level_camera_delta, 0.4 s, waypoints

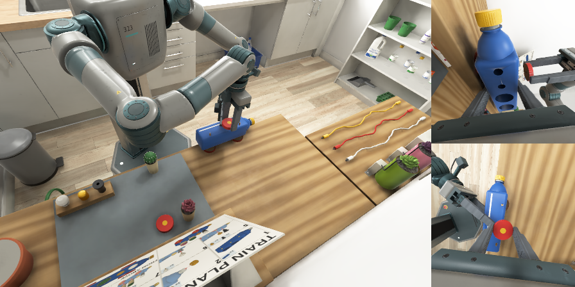R 96 590 596, -1 100 0, 48 0 -88, 55. L 75 678 634, -9 0 -100, 1 -100 0, 69. Base. Camera 1506, 5 77 63, 100 -7 0

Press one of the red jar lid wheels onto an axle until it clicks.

R523514528500500499490 L500500500500500500490 B500500500
